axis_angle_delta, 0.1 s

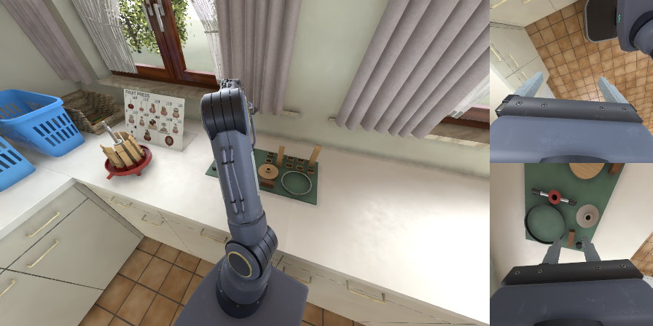R 351 -583 194, 0 0 -100, -50 86 0, 42. L 451 162 383, -1 0 -100, -97 26 1, 110. Base. Head -61 46. Camera 11 -71 663, 33 -61 -72, -88 -48 0

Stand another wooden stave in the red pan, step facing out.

right position: -5.4 -4.3 -0.2; rotation: -0.01 0.03 -1.00 14.3
left position: 0.0 0.0 0.0; rotation: 0.02 1.00 -0.01 0.1
base: 0.0 0.0 0.0
head: -0.1 0.0
